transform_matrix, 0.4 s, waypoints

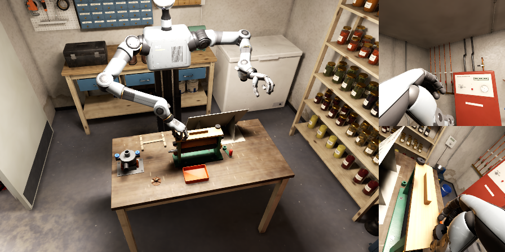R 521 -18 248, 1 -1 -100, 55 84 -1, 40, tips 17 18 123, 26 75 125, 6 75 124, -13 40 66. L 591 423 550, 81 -13 -58, -52 -62 -58, 45, tips 17 -16 123, 26 -77 125, 6 -77 125, -13 -40 67. Base. Camera 1579 -203 1288, -73 17 -66, 22 98 1
right matrix: -0.838 0.545 0.010 0.521 0.545 0.838 -0.013 -0.018 -0.016 -0.006 -1.000 0.248; gripper: 0.040; thumb: 0.017 0.018 0.123; index: 0.026 0.075 0.125; middle: 0.006 0.075 0.124; ring: -0.013 0.040 0.066
left matrix: 0.284 -0.520 0.806 0.591 -0.771 -0.623 -0.130 0.423 0.570 -0.584 -0.578 0.550; gripper: 0.045; thumb: 0.017 -0.016 0.123; index: 0.026 -0.077 0.125; middle: 0.006 -0.077 0.125; ring: -0.013 -0.040 0.067
base: 0.000 0.000 0.000

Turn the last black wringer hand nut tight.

right matrix: -0.998 -0.058 0.011 0.522 -0.058 0.998 -0.008 -0.020 -0.011 -0.008 -1.000 0.248; ring: -0.013 0.040 0.067
left matrix: 0.284 -0.521 0.805 0.591 -0.771 -0.623 -0.131 0.424 0.570 -0.583 -0.579 0.550; thumb: 0.018 -0.016 0.123
